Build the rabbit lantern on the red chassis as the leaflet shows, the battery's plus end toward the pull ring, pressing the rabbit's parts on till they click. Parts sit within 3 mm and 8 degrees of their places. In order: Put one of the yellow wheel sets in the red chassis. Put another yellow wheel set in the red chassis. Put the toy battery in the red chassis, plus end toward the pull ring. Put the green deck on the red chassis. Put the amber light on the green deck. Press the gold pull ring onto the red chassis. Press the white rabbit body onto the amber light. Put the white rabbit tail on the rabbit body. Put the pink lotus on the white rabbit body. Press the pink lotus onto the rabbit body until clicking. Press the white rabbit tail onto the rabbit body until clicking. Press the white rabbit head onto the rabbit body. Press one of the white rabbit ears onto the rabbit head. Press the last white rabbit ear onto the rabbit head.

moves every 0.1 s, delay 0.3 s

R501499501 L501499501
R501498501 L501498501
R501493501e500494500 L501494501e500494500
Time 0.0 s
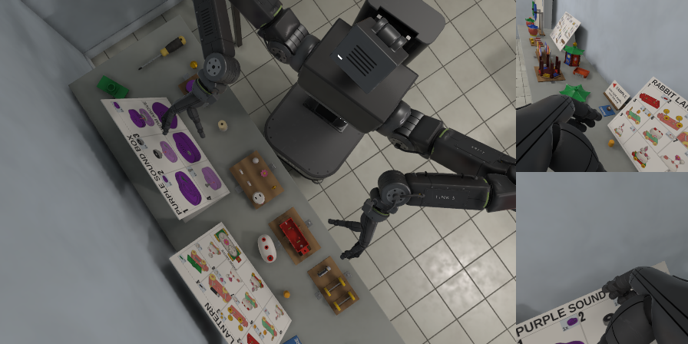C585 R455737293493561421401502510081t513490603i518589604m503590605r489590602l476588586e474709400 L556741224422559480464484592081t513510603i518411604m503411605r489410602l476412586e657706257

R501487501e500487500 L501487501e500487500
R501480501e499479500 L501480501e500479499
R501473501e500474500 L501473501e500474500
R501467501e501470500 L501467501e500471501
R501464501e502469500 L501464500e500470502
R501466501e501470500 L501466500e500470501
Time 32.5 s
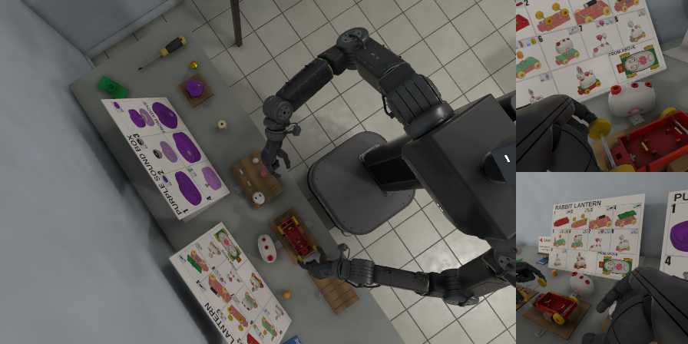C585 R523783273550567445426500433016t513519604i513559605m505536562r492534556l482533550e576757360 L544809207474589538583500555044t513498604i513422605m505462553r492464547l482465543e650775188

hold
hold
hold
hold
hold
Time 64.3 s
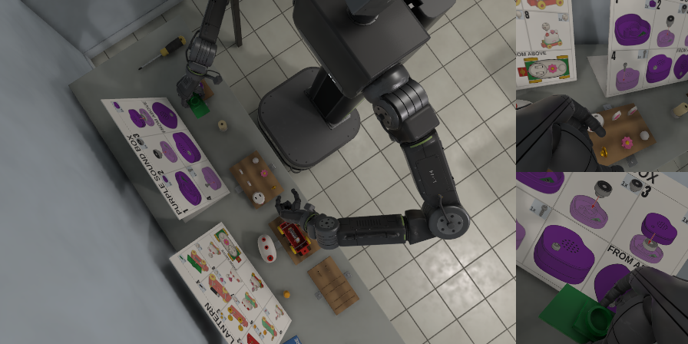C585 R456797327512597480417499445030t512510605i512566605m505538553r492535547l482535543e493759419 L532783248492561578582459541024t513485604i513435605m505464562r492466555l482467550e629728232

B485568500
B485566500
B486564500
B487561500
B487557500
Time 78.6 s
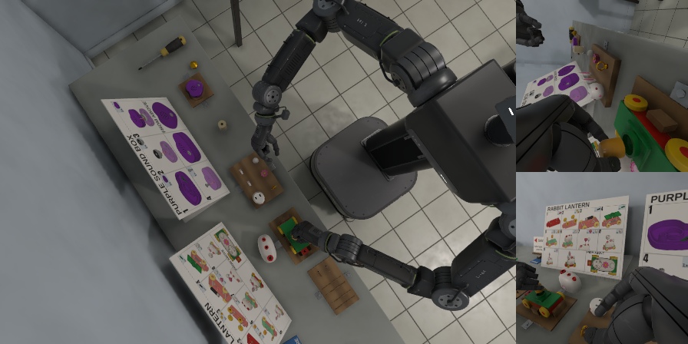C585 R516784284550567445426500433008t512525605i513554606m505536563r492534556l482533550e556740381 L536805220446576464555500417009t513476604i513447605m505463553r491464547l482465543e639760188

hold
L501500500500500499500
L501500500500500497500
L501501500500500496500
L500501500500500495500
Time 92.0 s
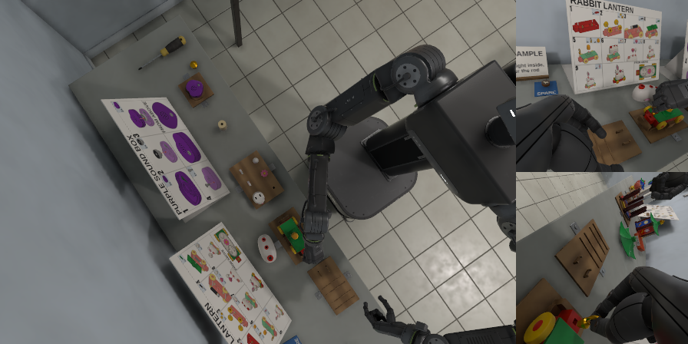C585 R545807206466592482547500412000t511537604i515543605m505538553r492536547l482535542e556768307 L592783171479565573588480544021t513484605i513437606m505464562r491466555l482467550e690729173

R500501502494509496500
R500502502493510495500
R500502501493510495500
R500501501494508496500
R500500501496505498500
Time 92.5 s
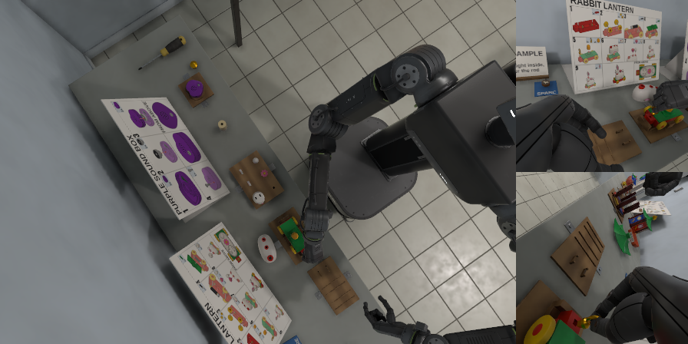C585 R545807206468592480539494408000t511537604i515543605m505538553r492536547l482535542e558769309 L592783171479565573588480544021t513484605i513437606m505464562r491466555l482467550e690729173

R500501502
R500503502
R500505501
R500506501
R501507501
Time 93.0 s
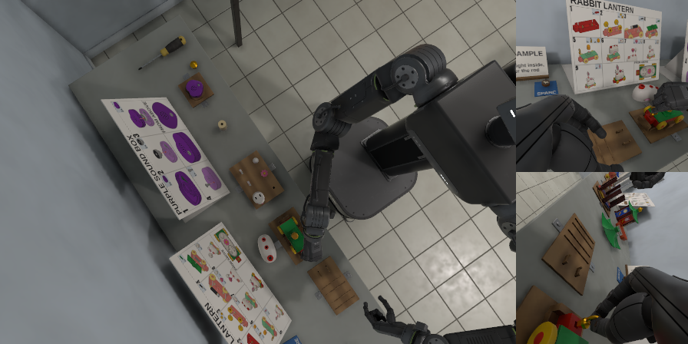C585 R545808206469592477532487406000t511537604i515543605m505538553r492536547l482535542e561771310 L592783171479565573588480544021t513484605i513437606m505464562r491466555l482467550e690729173

hold
hold
hold
R500503501t503510497i501489496
R500505501t503511496i501488495
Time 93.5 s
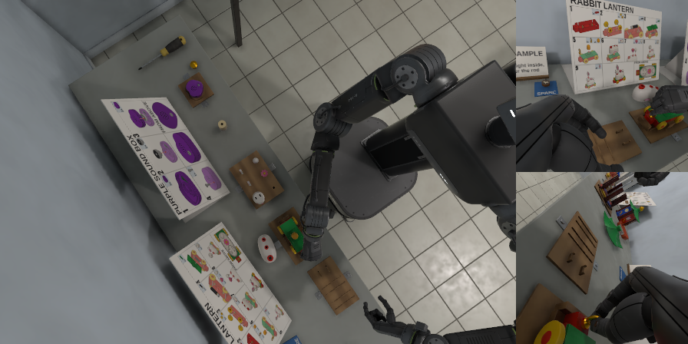C585 R545811206469592477532487406000t511537604i515543605m505538553r492536547l482535542e561772310 L592783171479565573588480544021t513484605i513437606m505464562r491466555l482467550e690729173

R500507501
R500509502
R499511502t503510497i501490496
R499512502t504507498i501492497m500500501r500500501l500499501
R499512502m500500502r500499502l500499502
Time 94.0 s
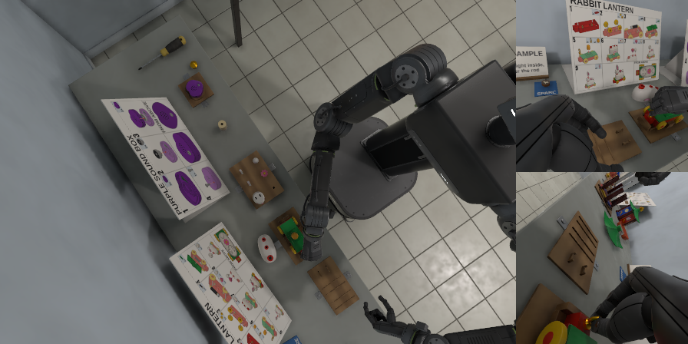C585 R545811206469592477532487406000t510537604i515542605m505538553r492536547l482535542e561772310 L593783172479565573588480544021t513484605i513437606m505464562r491466555l482467550e690729173

Rm500500503
Rr500499502
hold
hold
R498506501
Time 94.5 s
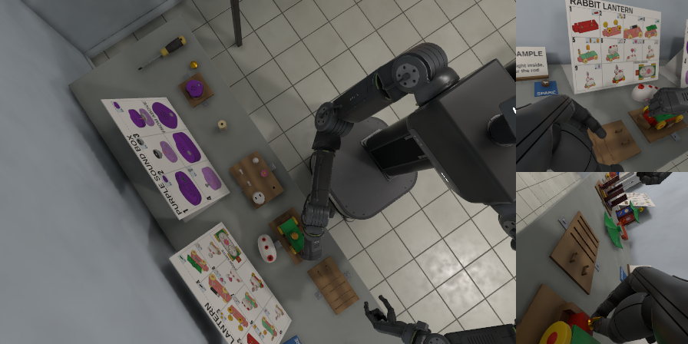C585 R545812206469592476532486406000t508538603i514543606m505538556r492535549l482534544e562772310 L593783172479565573588480544021t513484605i513437606m505464562r491466555l482467550e689729173

R498501501
R498497501
R498494501
hold
Rt502507498i501493497l501500501
Rt503508497i501491496l501500500
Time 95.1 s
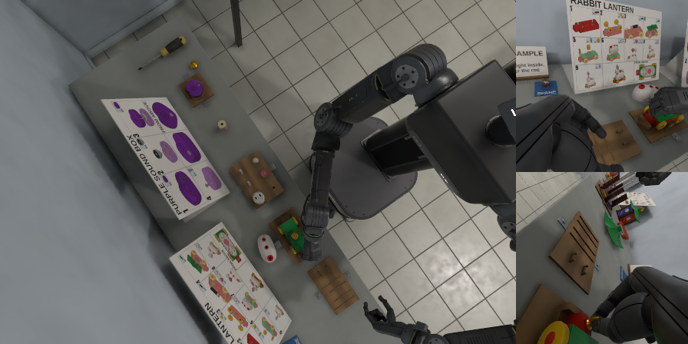C585 R545811206469592477532487406000t510537604i514542605m505538556r492535550l482534544e561772310 L592784171479565573588480544021t513484605i513437606m505464562r491466555l482467550e689729173

Rt503510497i501490496m500500499r500501499
Rm500500498r500501498l500500499
Rt504510496i502490496l500501499
Rt503506498i501493498m500499500r500499500l501500500
R500500501t501501500i500499500m500500502r500500501l500500501
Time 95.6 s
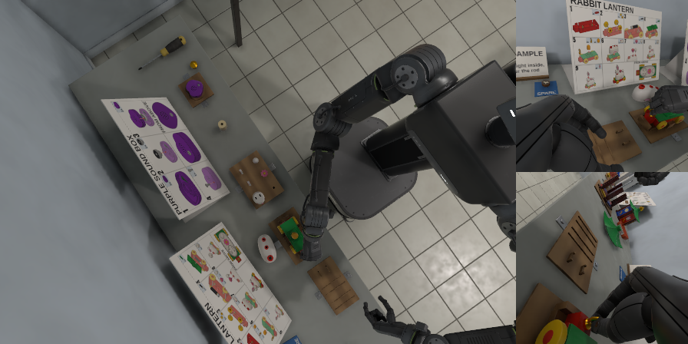C585 R545811206469592477532487406000t510537604i514542605m505538554r492536548l482534544e561772310 L592783171479565573588480544021t513484605i513437606m505464562r491466555l482467550e690729173

R501501502t501499500i500501500
Rt501499500i500501500r500500501
Rt502494500i499506500m500499503r500500502l500499502
R500500501t503491500i499510500m500499504l500499503
R500496501m500500505
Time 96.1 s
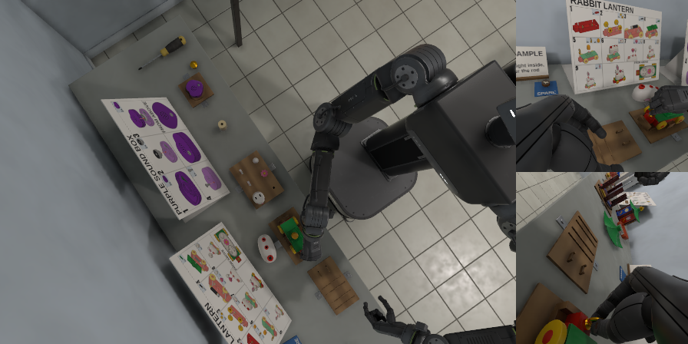C585 R545811206469592477532487406000t509535604i514543605m505538556r492535549l482535545e561772310 L592783171479565573588480544021t513484605i513437606m505464562r491466555l482467550e690729173

R502486502m500499503r500500502l500500502
R504475504m500500502
R505467505m500500501l500500501e499500502
R506464505r500500502l500500501e497498501
R505467505m500500501e490495501
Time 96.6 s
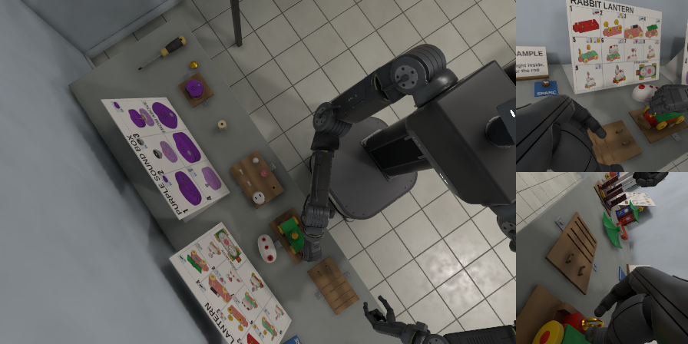C585 R545808206469592477532487406006t512526604i513553605m505536561r492535552l482534548e561771311 L592783171479565573588480544021t513484605i513437606m505464562r491466555l482467550e690729173

R504473504e485492501
R502483503r500499502l501499501e487493501
hold
R501496502r500499501
hold
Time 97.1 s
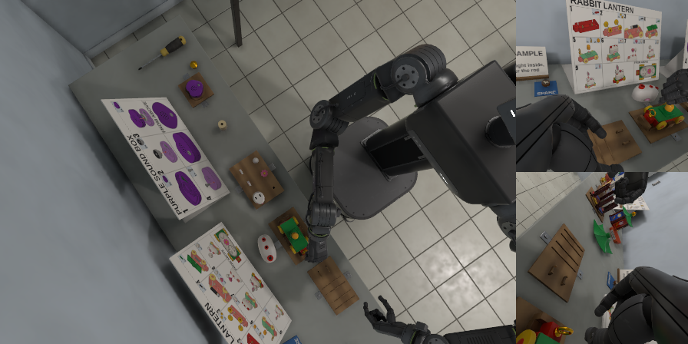C585 R547796208469592477532488406007t512526604i513553605m505536563r492535554l482533549e557770312 L592783171479565573588480544021t513484605i513437606m505464562r491466555l482467550e690729173

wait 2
Rt500498500i499503500m500500501
Rt500489502i500513502m499500511r500499505l500500502
Rt500476501i501523501m498513530r499504527l501498514
Rt501469499i504529499m497540540r497529545l498513535
Rt501474497i504523497m499550530r497551540l494542537
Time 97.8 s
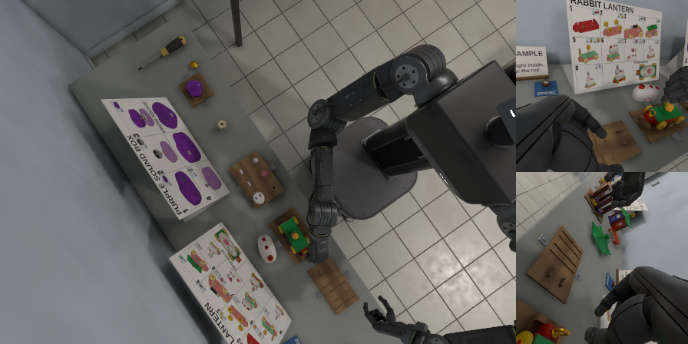C585 R547795208469592477532487406008t512525604i513555606m505536563r492534556l482533550e556769312 L592783171479565573588480544021t513484605i513437606m505464562r491466555l482467550e690729173

Ri504514497m500536512r499551520l493553522
Rm501520501r500528503l495540503
Rm500508499r501513498l500518495
Rm500505500l500508496
R498500501500502499500t500507501i500492501m500495500r500498499l501499500
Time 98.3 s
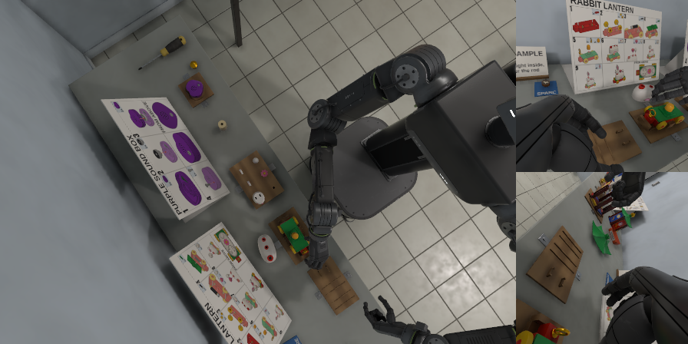C585 R547795208469592477532488406081t513491603i517588604m503583606r489582604l476575591e556769312 L592783171479565573588480544021t513484605i513437606m505464562r491466555l482467550e690729173

R495500502499505497500m500495500r500496499l500498501
R490499504498509494500m500495500l500497501
R486499505496513490500t500504501m500499500r500497500
R482499506495516488500t500501500m500498500
R480499506495518486500l500499501
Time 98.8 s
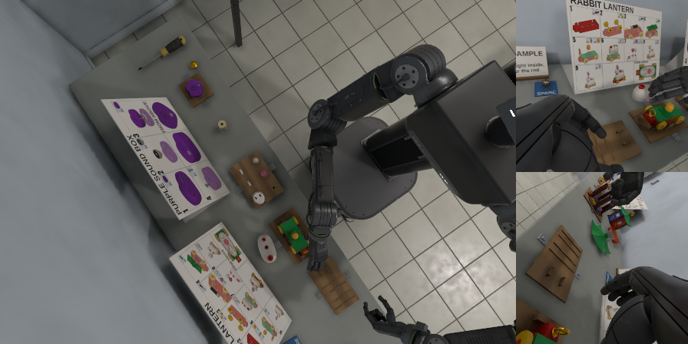C585 R546795208470593478529487405075t513496604i518582605m503584605r490585602l477583588e557770312 L592783171479565573588480544021t513484605i513437606m505464562r491466555l482467550e690729173

R479499507495519486500
R479499507495519486500
R480500507495519486500l500501500e502501504
R480500506495519486500e499500504
R481499506495519486500e501500503
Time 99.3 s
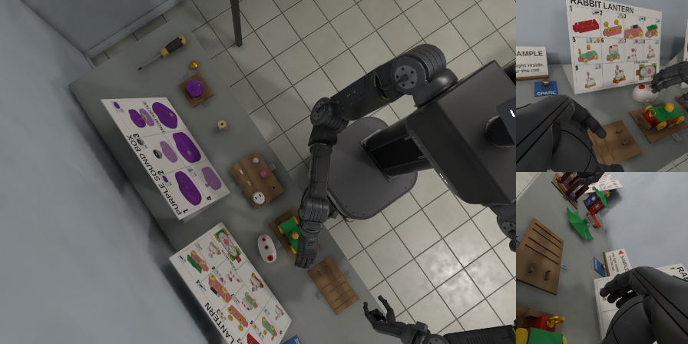C585 R539795210482596477504478403072t513498604i518581605m503582605r490582602l477582589e560772314 L592783171479565573588480544021t513484605i513437606m505464562r491466555l482467550e690729173

R481499506495519486500e503502501
R482500506495520486500e501501502
R483500506495520486500e500501502
R482500507495520486500
R482500507495519486500
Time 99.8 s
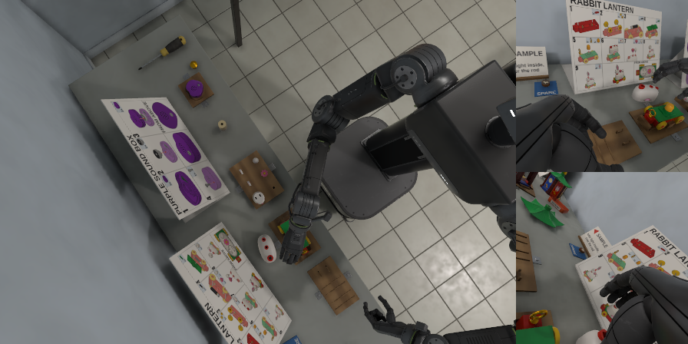C585 R531795212497596473470474408072t513498604i518581605m503582605r490582602l477582589e561772315 L592783171479565573588480544021t513484605i513437606m505464562r491466555l482467550e690729173

R481501507495519486500e502501500
R481502506495519486500e500499500
R480504507495519486500e499499500
R481505507495519486500e498499500
R481506507495519486500e499500500
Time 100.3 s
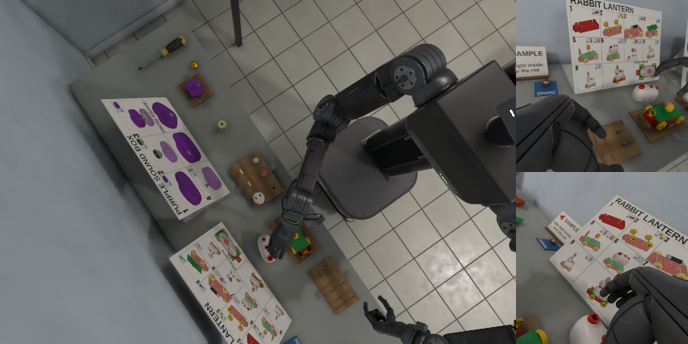C585 R524795214507594467444476421072t513498604i518581605m503582605r490582602l477582589e561773316 L592783171479565573588480544021t513484605i513437606m505464562r491466555l482467550e690729173

R481508507495520486500e500500499
R481509507495520486500e499499499
R481512507495520486500e497498499
R482512507495519486500e495497500
R483513506495518487500e497498498
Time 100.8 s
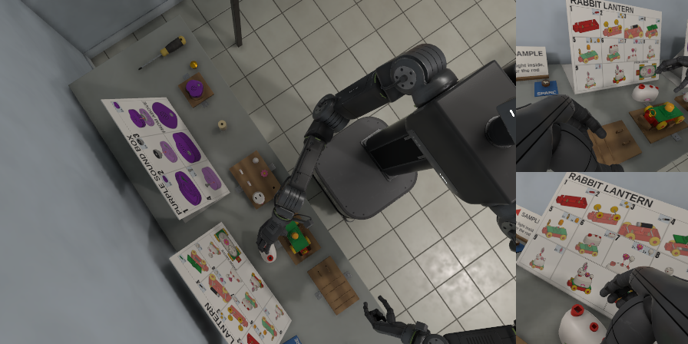C585 R517798216515589458421485441072t513498604i518581605m503582605r490582602l477582589e561772316 L592783171479565573588480544021t513484605i513437606m505464562r491466555l482467550e690729173

R486513504496516489500e498498496
R491515499497511492500e497497495
R496514497e495496495
R498509498499503498500e496497497
R499504500e497498499
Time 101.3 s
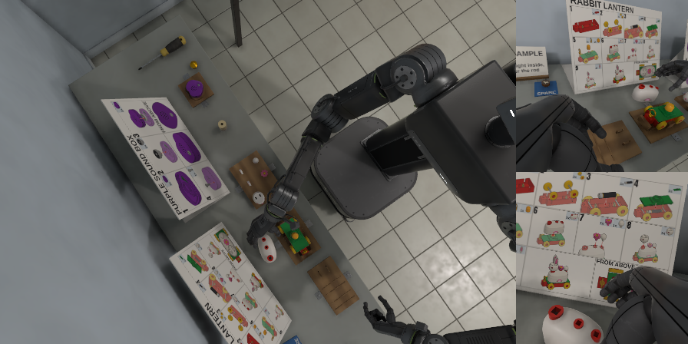C585 R510804217520582447407499464072t513498604i518581605m503582605r490582602l477582589e560772315 L592783171479565573588480544021t513484605i513437606m505464562r491466555l482467550e690729173

hold
hold
hold
R503507495500500501500e498498495
R505514490e496496491
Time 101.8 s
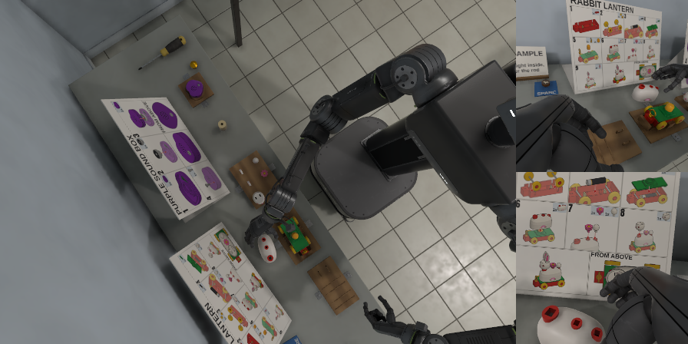C585 R509806216520582446406501467072t513498604i518581605m503582605r490582602l477582589e558771315 L592783171479565573588480544021t513484605i513437606m505464562r491466555l482467550e690729173

R506521485e498496485
R506523484
R506522485500500501500
R506520488
R504514492
